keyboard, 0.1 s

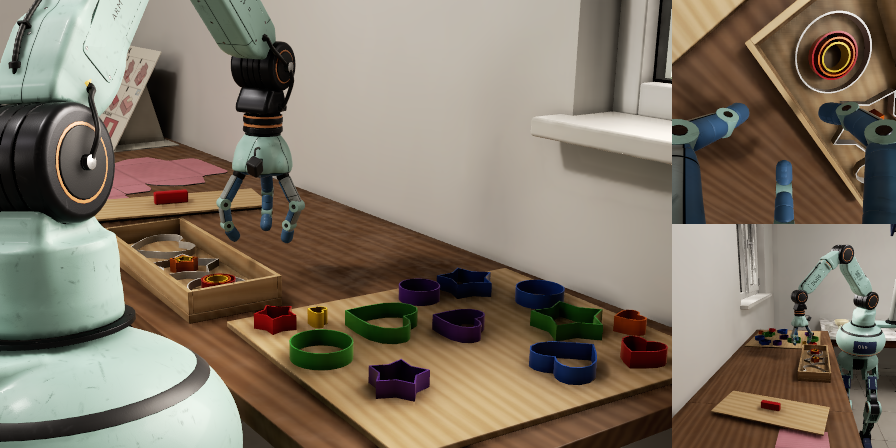R -113 389 1404, -2 100 -2, -84 -1 55, 74, tips 0 -45 147, 39 22 147, -39 22 146. Base. Camera 1325, 0 26 97, 100 0 0

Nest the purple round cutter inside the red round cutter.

> d25 s8
